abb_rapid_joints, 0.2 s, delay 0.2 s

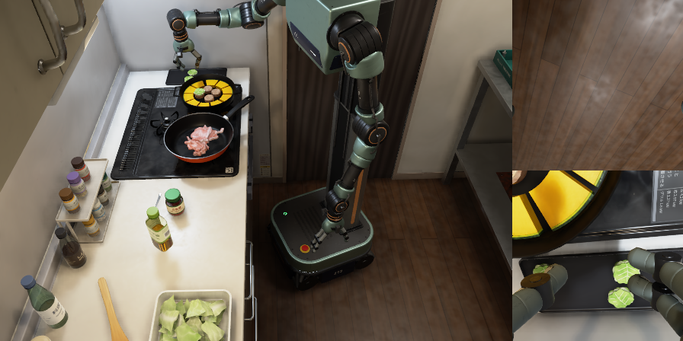R joints 12 46 88 40 -106 22, 437 -518 986, -10 -8 -99, 91 -42 -6, 46, tips 0 -32 146, 12 31 147, -12 31 147. L joints -17 6 43 0 -20 0, 141 316 555, 10 9 -99, -99 4 -9, 126, tips 0 75 145, 12 -74 147, -12 -74 147. Torso joints 847. Base. Camera 735 1207 2063, -22 -66 -72, -93 36 -5
T_ROB_R: MoveAbsJ [11.9,45.8,87.7,40.4,-105.7,21.9], vmax, fine, tool0;
T_ROB_R: g_MoveTo 46.4;
T_ROB_R: Set_thumb [0.0,-32.3,145.5];
T_ROB_R: Set_index [11.5,31.0,146.6];
T_ROB_R: Set_middle [-11.5,31.4,146.8];
T_ROB_L: MoveAbsJ [-16.9,5.7,42.8,-0.3,-20.3,0.4], vmax, fine, tool0;
T_ROB_L: g_MoveTo 126.1;
T_ROB_L: Set_thumb [0.0,75.1,145.5];
T_ROB_L: Set_index [11.5,-74.1,146.5];
T_ROB_L: Set_middle [-11.5,-74.1,146.5];
Set_torso [847.0];
Set_base [0.0,0.0,0.0];

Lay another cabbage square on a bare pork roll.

T_ROB_R: MoveAbsJ [11.7,52.3,69.8,44.6,-93.8,8.8], vmax, fine, tool0;
T_ROB_R: g_MoveTo 46.7;
T_ROB_R: Set_thumb [0.0,-31.7,145.5];
T_ROB_R: Set_index [11.5,31.1,146.5];
T_ROB_R: Set_middle [-11.5,31.7,146.8];
Set_base [0.1,-0.1,0.0];
